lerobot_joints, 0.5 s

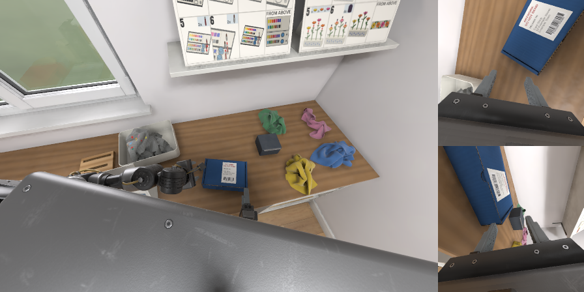R joints -17 13 -70 99 63 1 -86, 307 -68 112, 96 12 -24, 24 3 97, 60. L joints 14 42 -63 135 -18 -85 21, 354 182 166, 54 -8 -84, -79 -39 -47, 60. Torso joints 926. Base. Head 12 58. Camera 118 16 807, 52 11 -85, 21 -98 0
{"right_j1.pos": -17.4, "right_j2.pos": 13.2, "right_j3.pos": -69.8, "right_j4.pos": 98.6, "right_j5.pos": 63.5, "right_j6.pos": 1.0, "right_j7.pos": -86.5, "right_grip.pos": 55, "left_j1.pos": 13.7, "left_j2.pos": 41.9, "left_j3.pos": -62.6, "left_j4.pos": 135.2, "left_j5.pos": -17.9, "left_j6.pos": -85.4, "left_j7.pos": 20.7, "left_grip.pos": 54, "t1.pos": 925.8, "forward.pos": 0.0, "left.pos": 0.0, "turn_left.pos": 0.0, "pan.pos": 12.0, "tilt.pos": 58.0}

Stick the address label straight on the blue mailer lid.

{"right_j1.pos": -17.4, "right_j2.pos": 13.1, "right_j3.pos": -69.8, "right_j4.pos": 98.6, "right_j5.pos": 63.5, "right_j6.pos": 1.0, "right_j7.pos": -86.6, "right_grip.pos": 55, "left_j1.pos": 15.1, "left_j2.pos": 43.7, "left_j3.pos": -64.0, "left_j4.pos": 135.4, "left_j5.pos": -20.6, "left_j6.pos": -84.1, "left_j7.pos": 25.3, "left_grip.pos": 54, "t1.pos": 925.7, "forward.pos": 0.0, "left.pos": 0.0, "turn_left.pos": 0.0, "pan.pos": 12.1, "tilt.pos": 57.8}
